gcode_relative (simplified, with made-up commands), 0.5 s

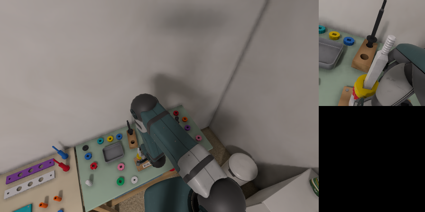R 399 237 111, -2 39 -92, 100 5 0, 35, tips 15 12 124, 15 81 125, 7 44 73. Base. Camera 15 164 1071, 62 -8 -78, -12 -99 0

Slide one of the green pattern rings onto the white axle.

G91 G1 X6.9 Y-8.2 Z25.1 A0.6 B-0.1 C-1.9 S35.5
M100 (middle) 0.0 0.1 1.1
